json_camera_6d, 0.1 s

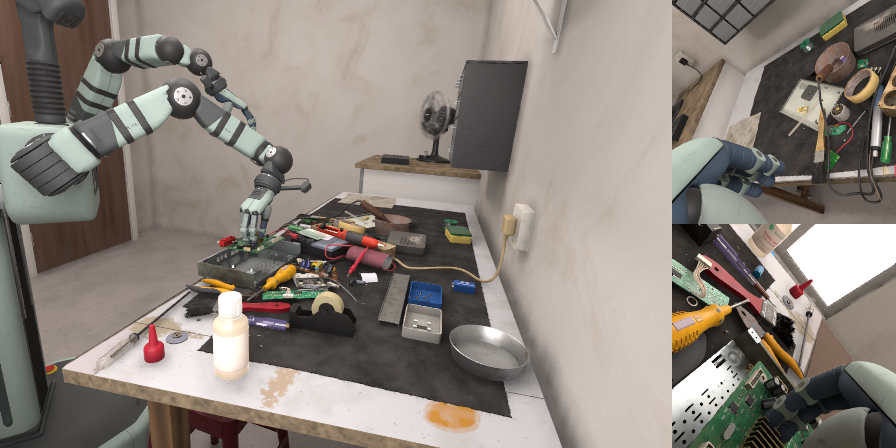R -187 32 855, -12 96 24, -37 18 -91, 20, tips 12 23 104, 19 55 105, 5 55 105, -9 36 47. L -292 -274 1071, -6 96 27, -87 8 -48, 81, tips 13 10 103, 18 -89 104, 3 -89 105, -11 -90 102. Camera 343, 6 -96 -27
{"right": {"position": [-0.187, 0.032, 0.855], "rotation": [0.921, 0.196, -0.336, -0.371, 0.184, -0.910], "gripper": 0.020, "thumb": [0.012, 0.023, 0.104], "index": [0.019, 0.055, 0.105], "middle": [0.005, 0.055, 0.105], "ring": [-0.009, 0.036, 0.047]}, "left": {"position": [-0.292, -0.274, 1.071], "rotation": [0.484, 0.266, -0.833, -0.873, 0.080, -0.481], "gripper": 0.081, "thumb": [0.013, 0.010, 0.103], "index": [0.018, -0.089, 0.104], "middle": [0.003, -0.089, 0.105], "ring": [-0.011, -0.090, 0.102]}}

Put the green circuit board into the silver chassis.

{"right": {"position": [-0.186, 0.036, 0.857], "rotation": [0.921, 0.198, -0.336, -0.372, 0.187, -0.909], "gripper": 0.005, "thumb": [0.015, 0.045, 0.097], "index": [0.018, 0.044, 0.102], "middle": [0.005, 0.045, 0.101], "ring": [-0.009, 0.036, 0.047]}, "left": {"position": [-0.292, -0.274, 1.071], "rotation": [0.484, 0.266, -0.834, -0.873, 0.081, -0.481], "gripper": 0.081, "thumb": [0.013, 0.010, 0.103], "index": [0.018, -0.089, 0.104], "middle": [0.003, -0.089, 0.105], "ring": [-0.011, -0.090, 0.102]}}
